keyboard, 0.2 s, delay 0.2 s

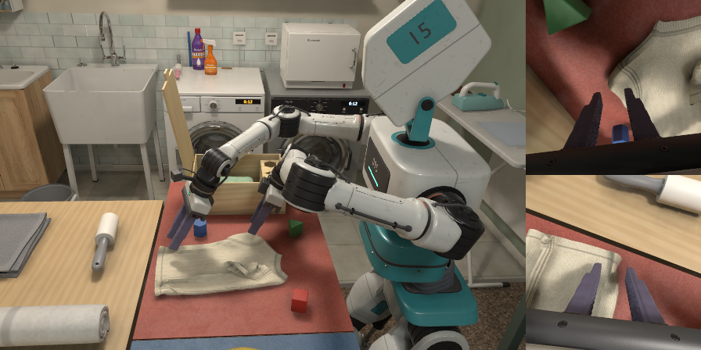R -224 727 888, -46 87 -14, -29 0 96, 38. L -3 723 960, -40 91 8, -8 5 -100, 36. Base. Camera 773, 2 50 87, 100 -3 0

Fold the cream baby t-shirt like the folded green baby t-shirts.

R> a1 f4 L> f5
